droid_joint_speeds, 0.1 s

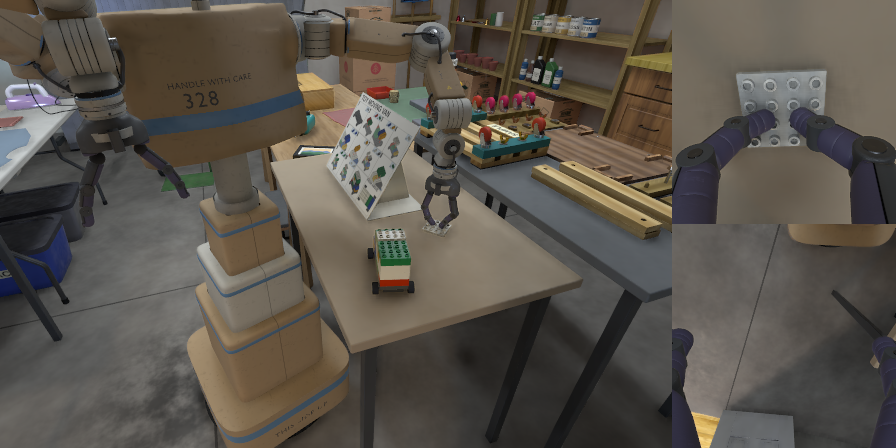R joints -42 144 58 126 -67 29 85, 319 -260 306, 0 0 -100, 0 100 0, 126, tips 0 -74 146, 0 74 147. L joints 87 53 -125 84 -51 1 -37, 368 440 22, 0 0 -100, 94 35 0, 10, tips 0 12 146, 0 -14 147. Torso joints 530. Base. Camera 953 -291 604, -70 46 -54, 57 82 -3

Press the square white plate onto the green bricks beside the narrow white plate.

[-0.01, 0.00, 0.00, -0.01, 0.00, 0.00, -0.01, 0.00, 0.000, 0.000, 0.000, 0.000, 0.000, 0.000, 0.02, 0.00, 0.00, 0.00, -0.02, 0.01, 0.00, 1.00, 0.000, -0.010, 0.002, 0.000, 0.000, 0.000, 0.000, 0.000, 0.000, 0.00]
